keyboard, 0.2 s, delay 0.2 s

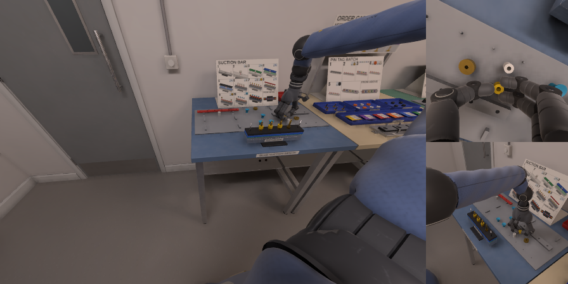R 417 421 744, 1 100 0, -89 1 -46, 7, tips 0 -16 158, 15 14 160, -15 13 159. Base. Camera 428, 0 63 78, 100 0 0

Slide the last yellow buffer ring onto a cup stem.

> a4 r19 s11 q5 x7
